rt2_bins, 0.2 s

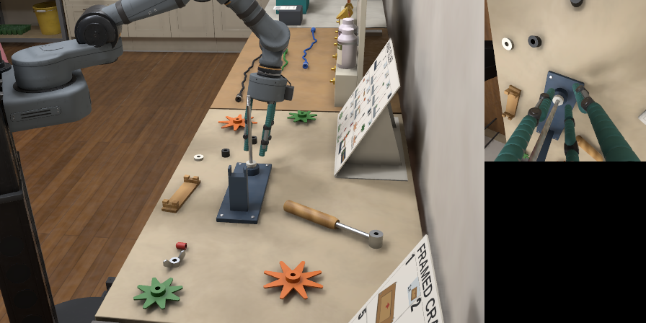R 571 -135 68, -23 -12 -97, 84 48 -26, 45. Base. Camera 43 -1511 792, 29 84 -46, 94 -35 -4

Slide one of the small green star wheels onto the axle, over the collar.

0 150 151 128 145 106 132 164 128 128 128
